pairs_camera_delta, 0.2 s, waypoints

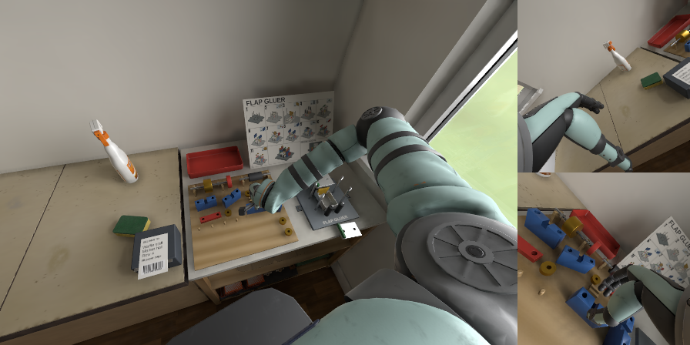R -14 105 700, -5 65 76, -25 -75 62, 33, tips 13 16 105, 18 62 106, 3 62 106. L -502 217 250, -5 65 76, 46 69 -56, 81, tips 13 10 103, 18 -89 104, 3 -90 105. Base. Head -27 44. Camera 1386, 5 -65 -76

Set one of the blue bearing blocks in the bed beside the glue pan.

R: position x=+0 y=+1 z=+1 rotation rx=+0.0 ry=-0.1 rz=+0.0 grip=+1 thumb thumb_x=+0 thumb_y=-1 thumb_z=+0 index index_x=+0 index_y=+1 index_z=+0 middle middle_x=+0 middle_y=+0 middle_z=+0 | L: position x=+0 y=+0 z=+0 | base forward=+0 left=+0 turn_left=+0.0
